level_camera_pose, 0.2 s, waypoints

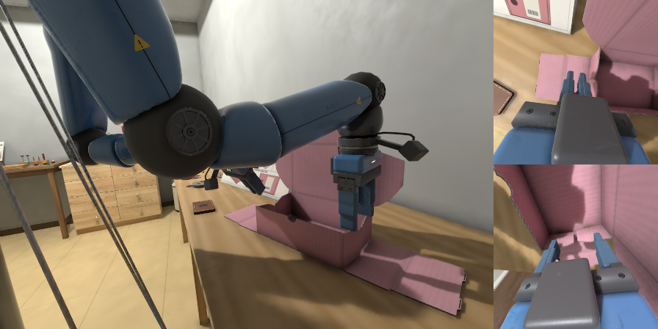R 201 186 399, 2 100 1, 75 -2 67, 67. L 17 171 579, 49 77 41, 64 1 -77, 11. Base. Camera 264, -1 18 98, 100 7 0
R550547350502600501575498567067 L504543395549577541564501423011 B500500500

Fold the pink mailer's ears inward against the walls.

R550550350500600500574500567068 L503543399539586533563501422011
